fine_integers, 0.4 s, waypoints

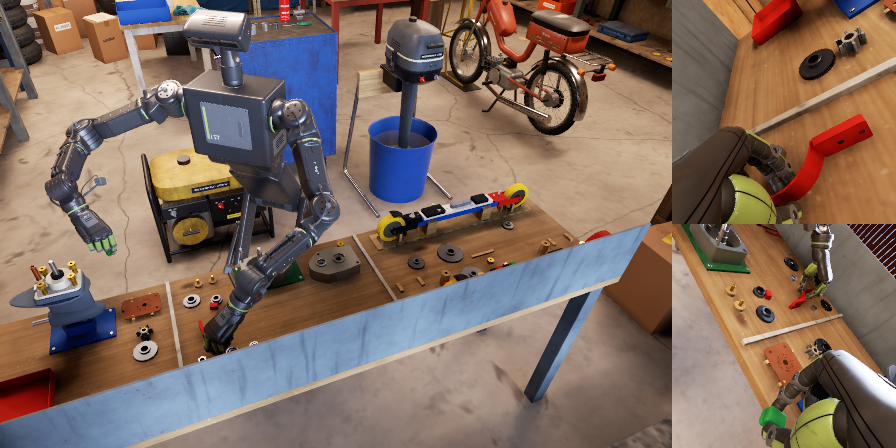R 482 -235 121, 0 0 -100, 33 94 0, 4, tips 20 33 124, 20 59 126, 6 45 63, -10 43 56, -22 42 51. L 623 207 23, 0 0 -100, -82 57 0, 13, tips 15 -33 124, 23 -61 125, 7 -61 125, -10 -40 66, -21 -39 59. Base. Camera 1273 719 1089, -74 -22 -64, -30 95 1
48241,-23515,12061,-5290,-30912,-55,374,1962,3322,12426,2006,5916,12565,638,4476,6254,-984,4317,5578,-2179,4183,5072,62326,20725,2287,-14516,27824,-15,1329,1498,-3263,12430,2331,-6069,12540,654,-6114,12511,-992,-4036,6614,-2106,-3916,5945,0,0,0

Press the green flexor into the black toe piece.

48258,-23506,12061,-5289,-30912,-54,0,2140,5417,11628,1972,3858,11693,638,4427,6322,-995,4343,5561,-2143,4184,5070,62316,20729,2302,-14516,27825,-11,0,1505,-3926,12434,2334,-5214,12548,654,-5295,12514,-995,-4036,6623,-2076,-3877,5869,-1,-15,-6
